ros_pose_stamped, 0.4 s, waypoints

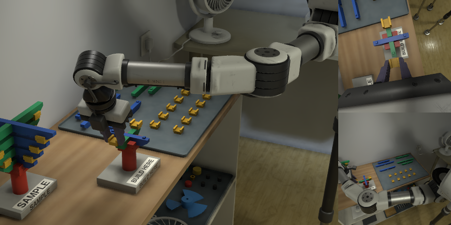R 782 217 147, -15 -34 -93, -92 39 0, 25. Base. Camera 647 1374 814, 0 -89 -46, -100 -1 1
pose: {position: {x: 0.7815, y: 0.2173, z: 0.1466}, orientation: {x: 0.541, y: -0.819, z: 0.105, w: 0.160}}
gripper: {position: 0.0251}
base: {forward: 0.0000, left: 0.0000, turn_left: 0.000}

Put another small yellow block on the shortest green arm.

pose: {position: {x: 0.7737, y: 0.1993, z: 0.1446}, orientation: {x: 0.541, y: -0.819, z: 0.105, w: 0.160}}
gripper: {position: 0.0002}
base: {forward: 0.0002, left: 0.0004, turn_left: 0.000}
